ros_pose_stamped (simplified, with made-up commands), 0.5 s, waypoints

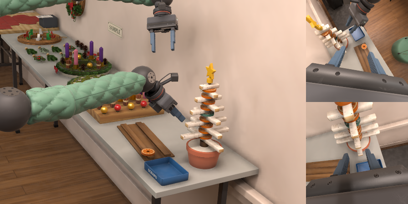R 985 84 951, 56 41 -72, 59 -81 0, 46. L 899 251 1146, 14 -55 -83, -98 6 -20, 62. Camera 1140 -1581 1628, -14 93 -35, 99 16 4
right_pose: {position: {x: 0.9853, y: 0.0844, z: 0.9508}, orientation: {x: -0.882, y: -0.288, z: -0.354, w: 0.118}}
right_gripper: {position: 0.0460}
left_pose: {position: {x: 0.8993, y: 0.2514, z: 1.1456}, orientation: {x: 0.635, y: -0.714, z: 0.262, w: 0.134}}
left_gripper: {position: 0.0620}

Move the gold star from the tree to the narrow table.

right_pose: {position: {x: 0.9913, y: 0.0913, z: 0.9487}, orientation: {x: -0.876, y: -0.291, z: -0.365, w: 0.122}}
left_pose: {position: {x: 0.9960, y: 0.2143, z: 1.1444}, orientation: {x: 0.765, y: -0.538, z: 0.315, w: 0.159}}
left_gripper: {position: 0.0500}
